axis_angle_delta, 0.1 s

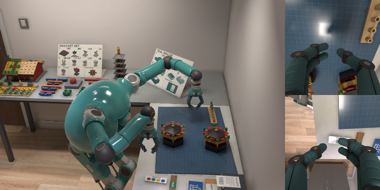R 406 -205 923, 0 0 -100, 94 35 0, 24, tips 0 -21 145, 12 20 146, -12 20 147. L 499 354 887, 0 0 -100, 94 35 0, 17, tips 0 18 145, 12 -17 146, -12 -16 146. Base. Camera 944 -1391 2008, -37 78 -50, 91 41 -3

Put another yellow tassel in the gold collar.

right position: 0.0 0.0 0.0; gripper: 2.4; thumb: 0.0 0.0 0.0; index: 0.0 -0.1 0.0; middle: 0.0 0.0 0.0
left position: 3.0 4.7 -0.6; rotation: 0.70 -0.71 -0.06 0.4; gripper: 1.8; thumb: 0.0 0.1 0.0; index: 0.0 0.1 0.0; middle: 0.0 -0.1 0.0
base: 0.0 0.0 0.0
